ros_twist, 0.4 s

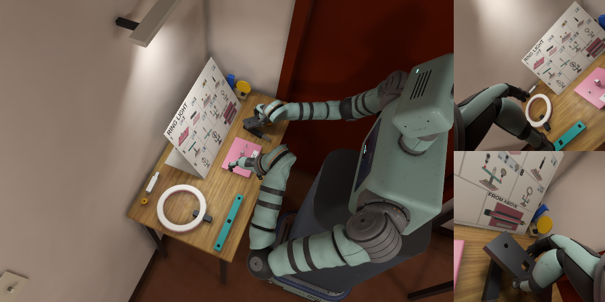R 454 -296 81, 0 0 -100, 65 -76 0, 42, tips 13 10 105, 21 65 106, 5 65 105. L 397 81 306, 0 0 -100, -100 0 0, 81, tips 13 10 103, 20 -89 104, 5 -89 105. Base. Camera 279 587 1364, 17 -46 -87, -93 -36 1

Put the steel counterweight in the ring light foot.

right_twist: {linear: {x: 0.019, y: 0.144, z: 0.023}, angular: {x: 0.00, y: 0.00, z: 0.69}}
right_gripper: {position: 0.027}
right_thumb: {thumb_x: 0.000, thumb_y: 0.000, thumb_z: 0.000}
right_index: {index_x: 0.000, index_y: 0.000, index_z: 0.000}
right_middle: {middle_x: 0.000, middle_y: 0.000, middle_z: 0.000}
left_twist: {linear: {x: 0.000, y: 0.000, z: 0.000}, angular: {x: 0.00, y: 0.00, z: 0.00}}
left_gripper: {position: 0.081}
left_thumb: {thumb_x: 0.000, thumb_y: 0.000, thumb_z: 0.000}
left_index: {index_x: 0.000, index_y: 0.000, index_z: 0.000}
left_middle: {middle_x: 0.000, middle_y: 0.000, middle_z: 0.000}
cmd_vel: {linear: {x: 0.000, y: 0.000}, angular: {z: 0.000}}
